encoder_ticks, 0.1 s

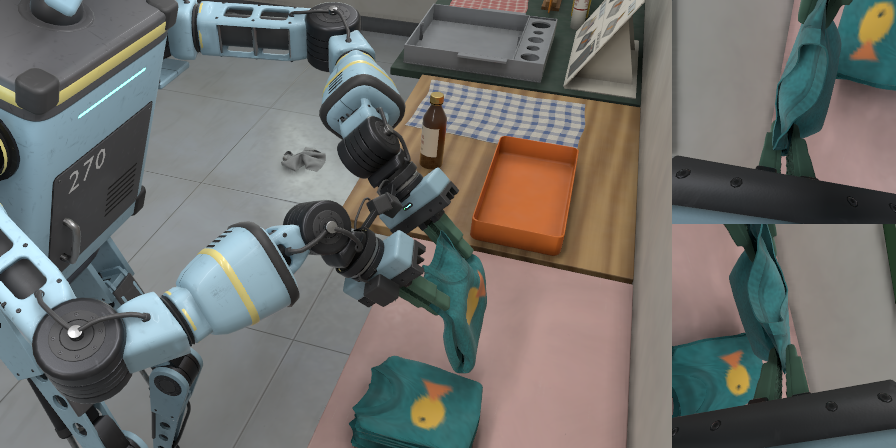R joints 87 26 -69 90 36 -61 -31, 669 -70 1022, 74 27 -62, 64 -2 76, 6. L joints 109 20 -99 86 43 -58 -12, 675 50 1023, 76 -13 -64, -64 2 -76, 7. Torso joints 468. Base. Camera 792 -804 1703, -28 75 -60, 94 35 0
3040,2343,1260,3076,2458,1357,1696,6,3284,2279,923,3022,2532,1384,1917,7,468,0,0,2048

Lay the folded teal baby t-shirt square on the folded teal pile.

3041,2343,1260,3075,2460,1356,1695,0,3284,2279,923,3022,2535,1384,1916,0,468,0,-32,2049
